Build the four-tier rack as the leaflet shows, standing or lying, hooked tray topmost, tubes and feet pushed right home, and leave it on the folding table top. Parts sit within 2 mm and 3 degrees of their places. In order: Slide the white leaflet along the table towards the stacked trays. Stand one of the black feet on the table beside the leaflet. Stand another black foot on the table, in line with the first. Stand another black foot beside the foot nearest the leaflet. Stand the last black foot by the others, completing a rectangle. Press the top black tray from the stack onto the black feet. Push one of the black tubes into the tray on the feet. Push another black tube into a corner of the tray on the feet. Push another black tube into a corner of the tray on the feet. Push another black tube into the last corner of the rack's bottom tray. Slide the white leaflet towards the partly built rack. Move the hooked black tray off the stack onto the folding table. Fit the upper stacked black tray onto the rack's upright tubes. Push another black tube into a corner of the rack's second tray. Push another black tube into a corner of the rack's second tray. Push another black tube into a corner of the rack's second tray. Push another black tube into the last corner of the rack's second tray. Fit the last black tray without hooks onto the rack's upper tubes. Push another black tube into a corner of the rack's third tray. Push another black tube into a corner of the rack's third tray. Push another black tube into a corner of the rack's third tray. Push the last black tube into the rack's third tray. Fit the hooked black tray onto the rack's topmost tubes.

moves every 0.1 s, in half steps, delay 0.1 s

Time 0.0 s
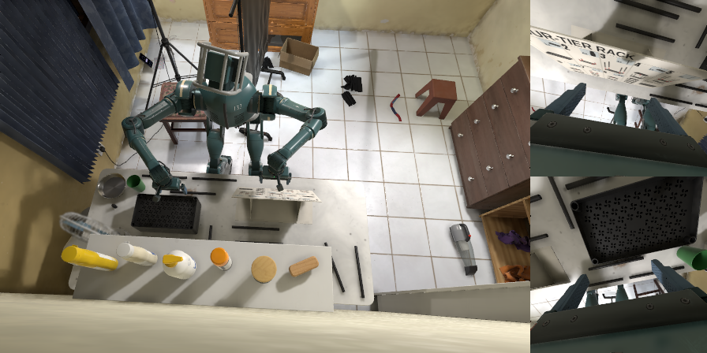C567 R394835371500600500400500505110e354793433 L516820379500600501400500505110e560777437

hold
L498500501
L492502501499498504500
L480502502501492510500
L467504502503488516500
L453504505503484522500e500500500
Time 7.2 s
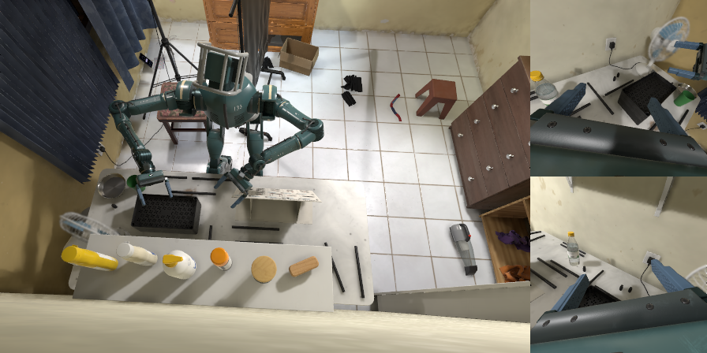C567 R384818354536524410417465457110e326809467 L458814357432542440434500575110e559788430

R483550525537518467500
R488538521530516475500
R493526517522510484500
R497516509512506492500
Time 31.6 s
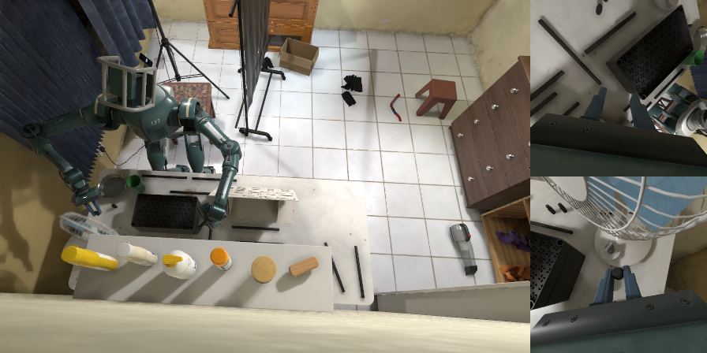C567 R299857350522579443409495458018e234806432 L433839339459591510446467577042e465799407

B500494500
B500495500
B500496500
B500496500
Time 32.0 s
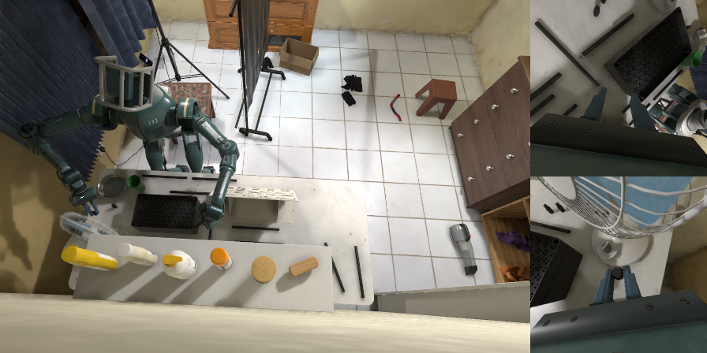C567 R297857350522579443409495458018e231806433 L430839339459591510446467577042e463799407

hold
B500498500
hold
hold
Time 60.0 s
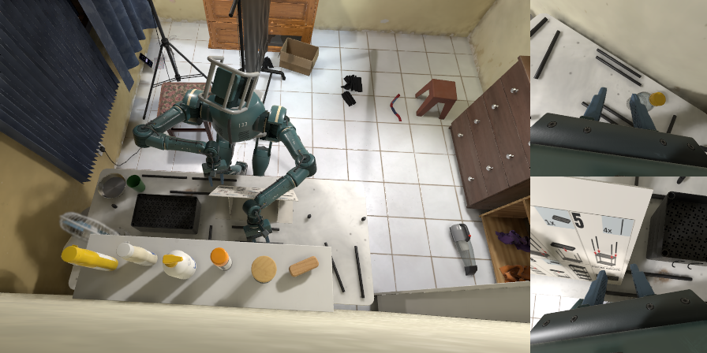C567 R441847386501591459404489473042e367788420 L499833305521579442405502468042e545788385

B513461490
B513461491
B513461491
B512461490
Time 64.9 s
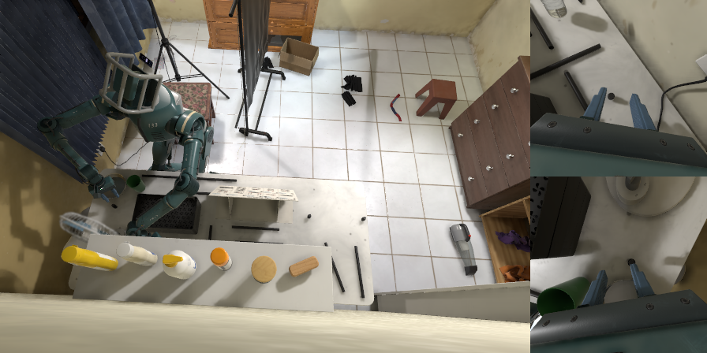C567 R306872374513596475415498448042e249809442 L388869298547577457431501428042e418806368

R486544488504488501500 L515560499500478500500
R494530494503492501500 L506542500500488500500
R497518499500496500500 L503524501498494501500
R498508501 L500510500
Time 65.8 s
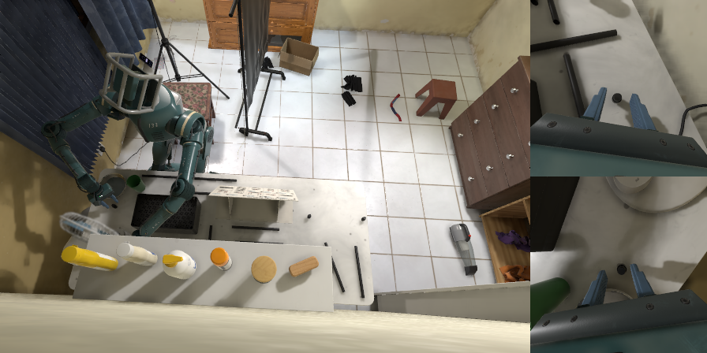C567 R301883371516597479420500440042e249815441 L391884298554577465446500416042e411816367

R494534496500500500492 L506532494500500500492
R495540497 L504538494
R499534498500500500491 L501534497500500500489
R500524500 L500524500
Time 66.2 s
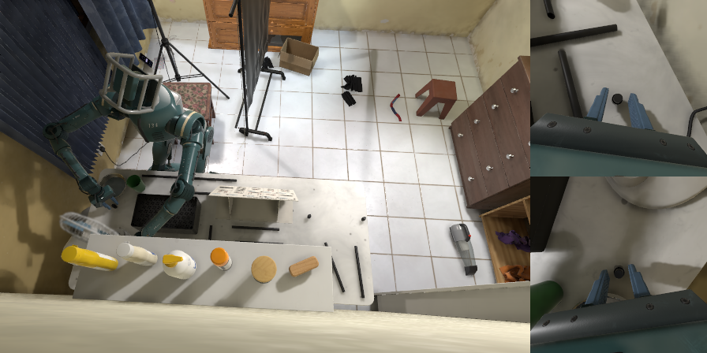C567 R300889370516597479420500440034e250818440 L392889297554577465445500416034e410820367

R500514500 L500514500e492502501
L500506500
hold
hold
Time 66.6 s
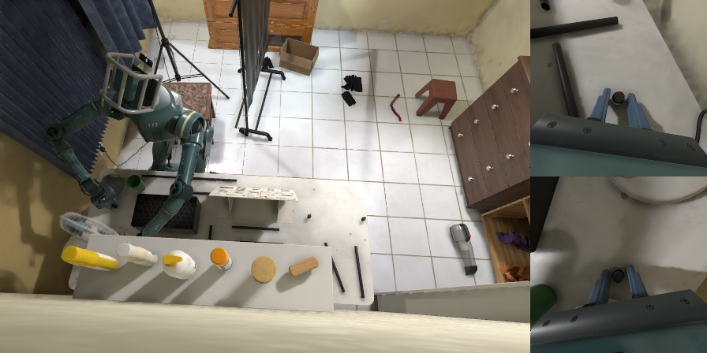C567 R300893370516597479420500440030e250820440 L392893297554577465446500416030e409822368

R500500500500500500470 L500500500500500500470
hold
hold
hold
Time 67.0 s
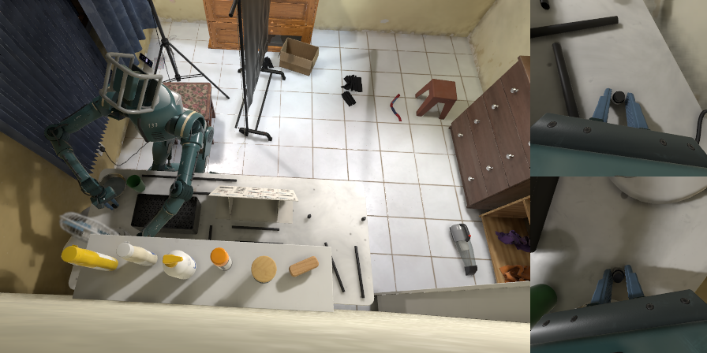C567 R300893370516597479420500440019e250820440 L392893297554577465446500416021e409822368

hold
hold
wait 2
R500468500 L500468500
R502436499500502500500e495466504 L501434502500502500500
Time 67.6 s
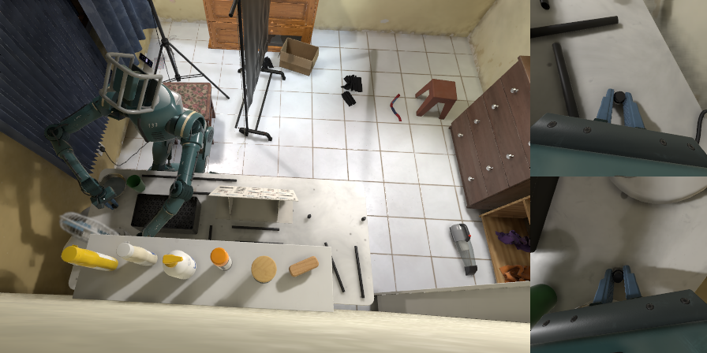C567 R300892370516597480420500440018e250820440 L392892297554577465446500416018e409822368

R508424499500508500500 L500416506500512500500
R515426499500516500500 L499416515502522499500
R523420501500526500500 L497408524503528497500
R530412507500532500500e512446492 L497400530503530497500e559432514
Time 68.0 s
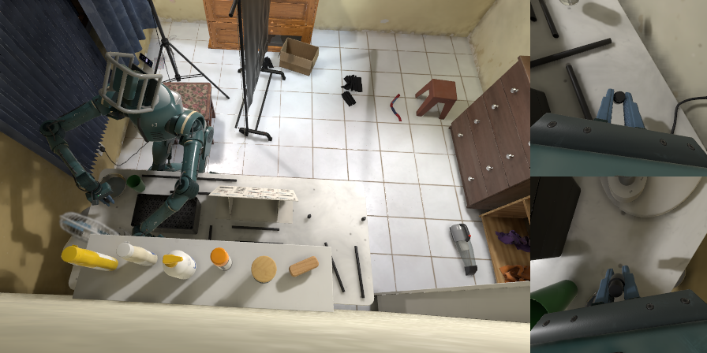C567 R303875370514597478415500447002e250812440 L392874299549577459436501423018e417810367

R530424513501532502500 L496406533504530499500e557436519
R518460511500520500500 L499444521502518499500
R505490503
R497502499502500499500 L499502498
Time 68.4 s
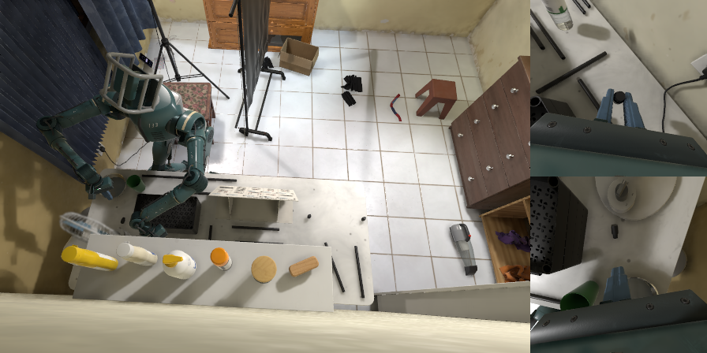C567 R308863372509596475407500464000e252803439 L391858305542577452424502436018e429798370

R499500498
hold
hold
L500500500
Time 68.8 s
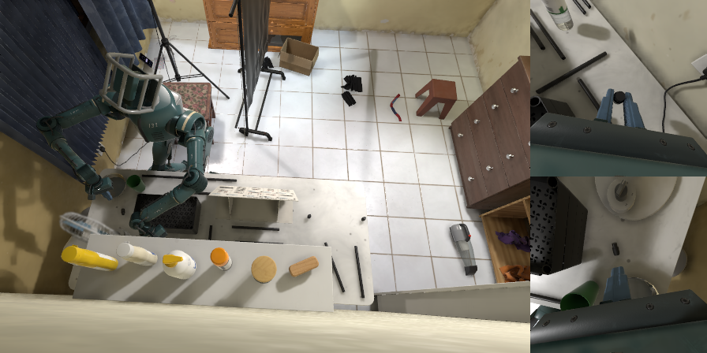C567 R308863372509597476407500464000e252803439 L391858305543577452424502435018e429798370

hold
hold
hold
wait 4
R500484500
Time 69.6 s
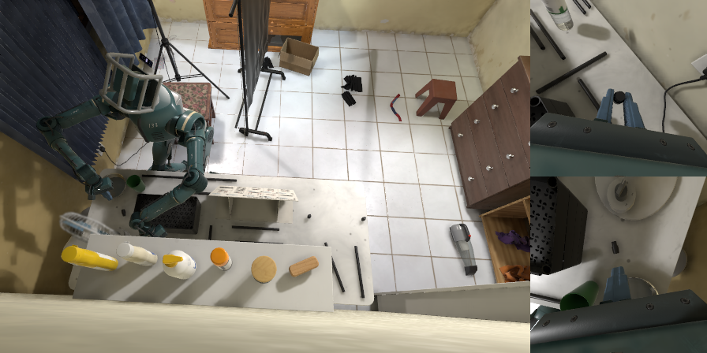C567 R308863372509597476407500463000e252803439 L391858305543577452424502435018e429798370

R502472499503500501500
R506484492512502504500
R511512484521502508540
R520544477529500512540
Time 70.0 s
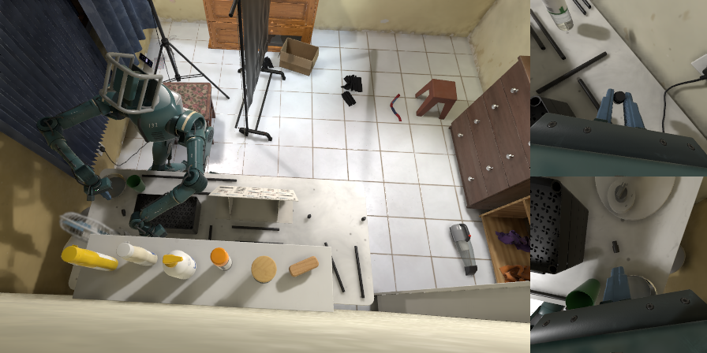C567 R309860370507598482407500464000e254801437 L391858305543577452424502435018e429798370

R522570472532500513540
R522586472532502513532
R519590475529502512500e584546443
R512570486518502509500
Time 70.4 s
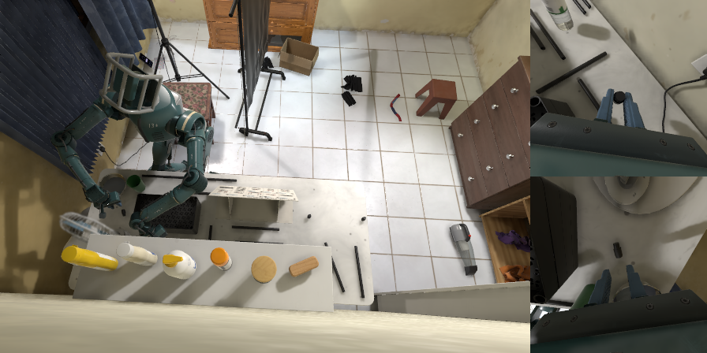C567 R313876364498600506406501465032e270808423 L391858305543577452424502435018e429798370

R506546494508500504500
R501524497503500501500
R499512498
hold
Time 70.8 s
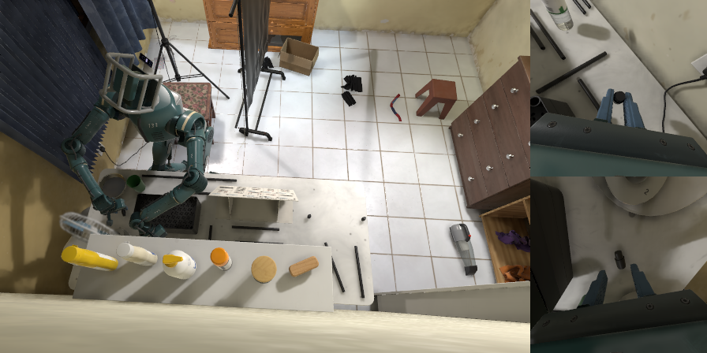C567 R314884363495599513406500466042e279814418 L391858305543577452424502435018e429798370

hold
hold
R496516499500502500500
R494532500500502500494
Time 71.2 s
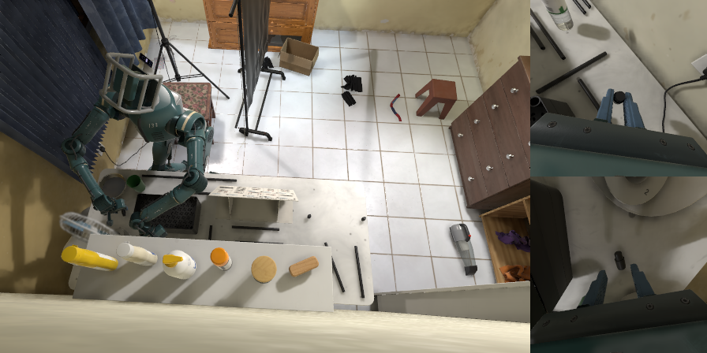C567 R314885363495599513406500466042e279814418 L391858305543577452424502435018e429798370

R496538501500502500500
R498534501500502500492
R500526500
R499514498
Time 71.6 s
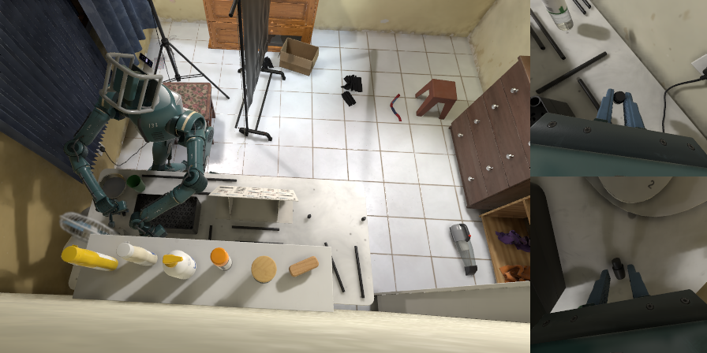C567 R313893363496599513406500467032e279819418 L391858305543577452424502435018e429798370

R500506500
hold
R500500500498500501468
hold
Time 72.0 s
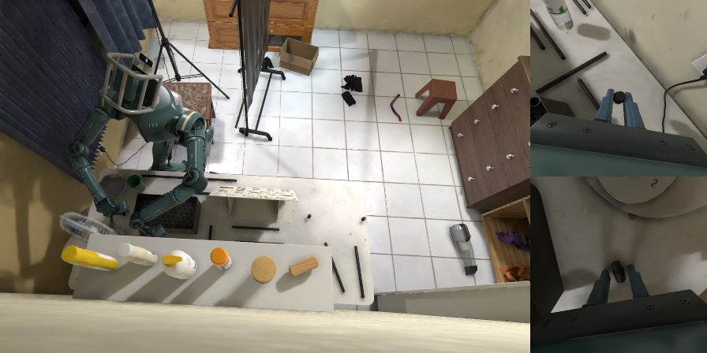C567 R313894363496599513406500467028e279820417 L391858305543577452424502435018e429798370

hold
hold
hold
hold
R500468500 L497492505500508500500
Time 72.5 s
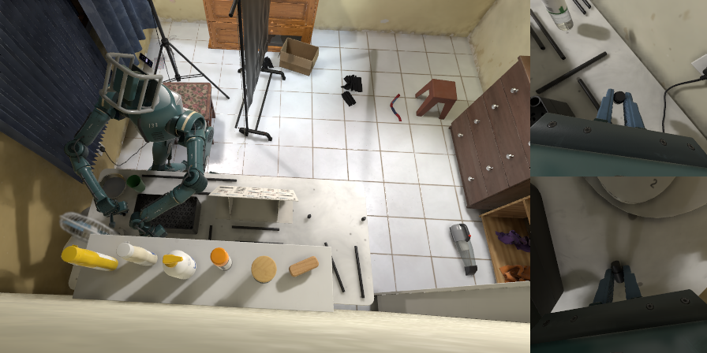C567 R313894363495599512406500467018e279820418 L391858305543577452424502435018e429798370

R501436502 L494484513502518499500
R502428508491502505500e480448511 L490472520502524499500
R505434515482506508500e470442518 L485464526502528499500
R509430527474510511500e468434523 L483458533502530499500
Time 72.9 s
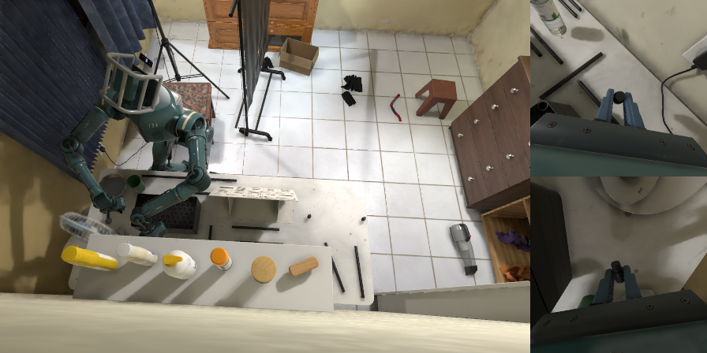C567 R314882364493599507405496469018e276813419 L389854308536577447415503447018e433796371

R513428534470512512500 L484456535502530499500
R514430537469510514500 L484456535502530499500
R517432539469510514500 L484458535502530499500
R517432539471512514500 L484458535502530499500
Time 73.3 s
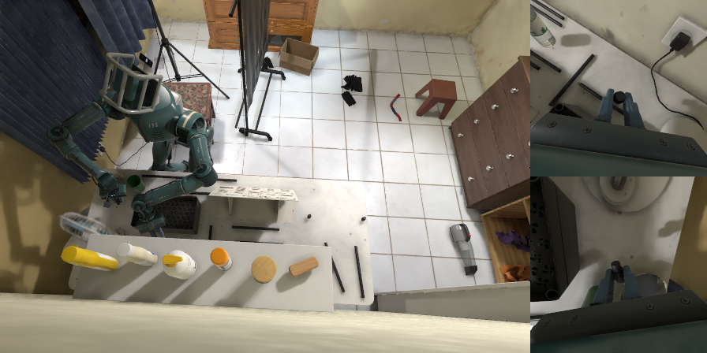C567 R317866371483597485404480479018e270799425 L386844316523578441405504468018e441791375

R515432539468512512500 L482456535502530499500
R515436539468512512500 L482456535502530499500e525482519
R515438539469512514500 L482458535504530499500e525482519
R513446534473510513500 L487464530504528499500e525490517
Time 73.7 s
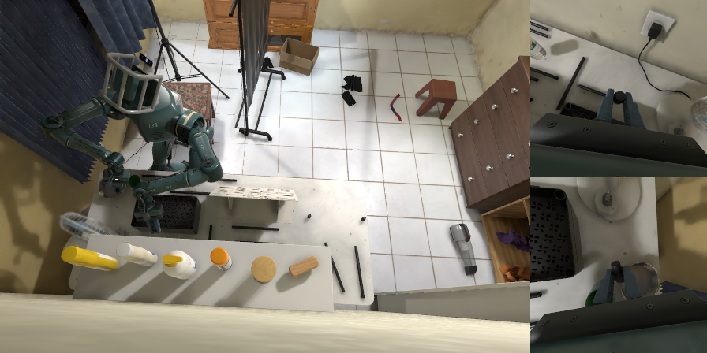C567 R320851380471589465406467494018e270786429 L382834324509578438400505491018e447788379

R511454528476508510500 L489470525502524499500e521494514
R506468519480508509500 L490480516501518502500
R503482510485506507500 L492488509500514500500
R501494504 L497498503502508499500
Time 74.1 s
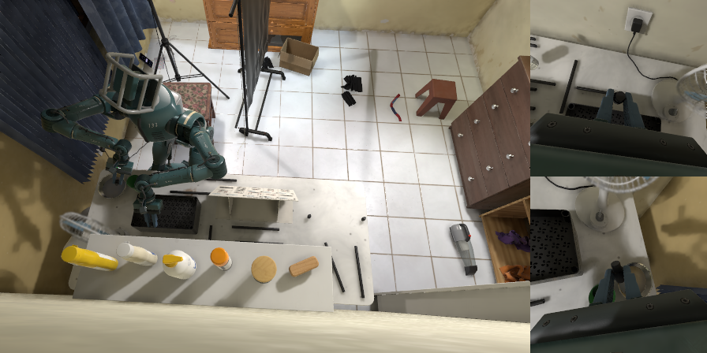C567 R323842386462579452409460506018e275777432 L379829329499579438400505508018e452786382

R500498500
L500500500
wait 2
R500500500 B500501500
B499502501
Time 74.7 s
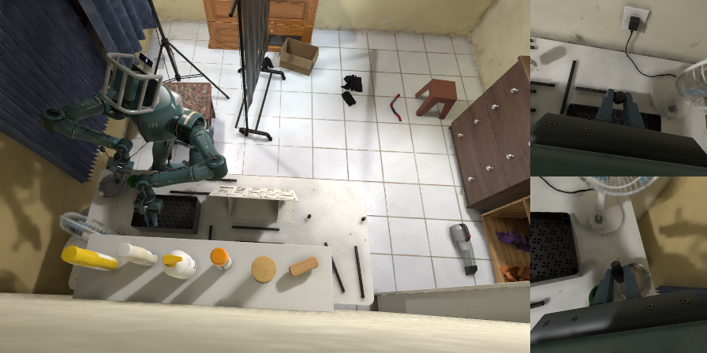C567 R323842386461578451409459507018e276776431 L379828329497579439401505511018e452786382

B498504501
B498506501
B497508501
B497509502
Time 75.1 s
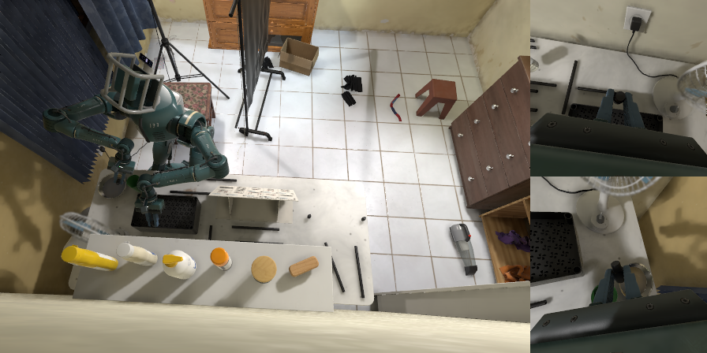C567 R325842386461578451409459507018e277776431 L381828329498579439401505510018e454786383

B496511503
B495512503
B495514503
B494516504
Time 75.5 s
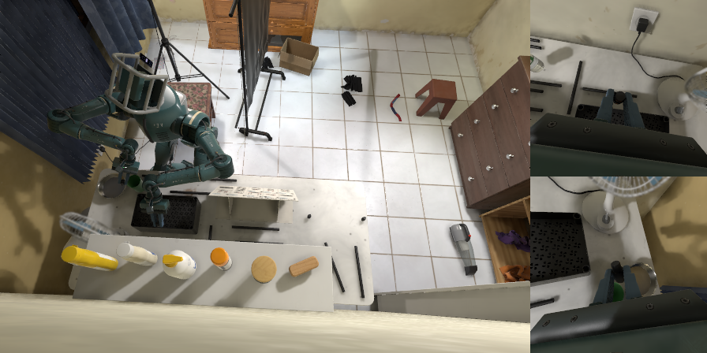C567 R330842385462578451409459506018e283776430 L387828329498579439401505509018e460786383

B494517504
B493518504
B492520504
B492522505
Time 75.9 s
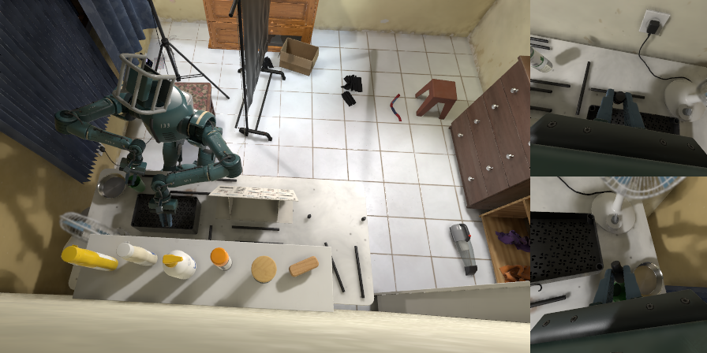C567 R339842384462578450409459505018e291776429 L397828329499579439400505508018e469786384

B492523506
B491524506
B490525505
B490527506
